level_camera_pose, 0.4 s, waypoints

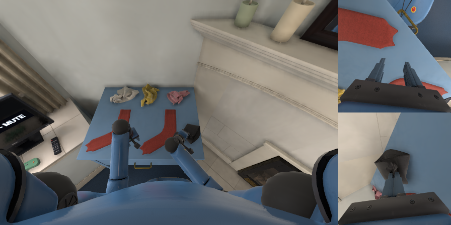R 115 759 332, 45 71 55, -42 71 -57, 4. L -221 736 279, 0 100 7, -83 4 -56, 51. Base. Head 0 56. Camera 979, 0 83 56, 100 0 0
R529690333545571555458571443004 L445684320500600507417504444051 B500500500 E500500

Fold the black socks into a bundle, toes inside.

R528691332545570556458572445000
